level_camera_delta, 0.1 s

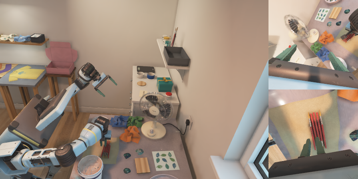R -160 1071 981, 0 100 0, 100 0 -3, 18. L -135 723 1177, 70 72 -2, -69 66 -31, 110. Base. Camera 1129, 3 52 86, 100 -6 0

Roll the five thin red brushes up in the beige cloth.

R505500494501500500514 L506520495500503507460 B500500500
